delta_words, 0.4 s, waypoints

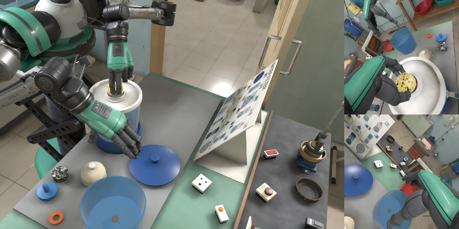R -98 531 466, 3 100 0, 98 -3 -17, 96, tips 15 -12 123, 21 106 124, 4 106 125, -13 107 122, -28 104 102. L -135 554 732, 0 100 -1, -19 0 98, 41, tips 15 -18 124, 24 -75 126, 6 -74 125, -10 -43 56, -22 -42 51. Base. Camera 800, 6 67 74, 100 -9 0

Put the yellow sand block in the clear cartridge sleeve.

R right 0 tipaway 0t500500500i500500500r500500500l500500500 L down 10 close 15t501485497i499508499m500507498r500500500l501500500 B500500500
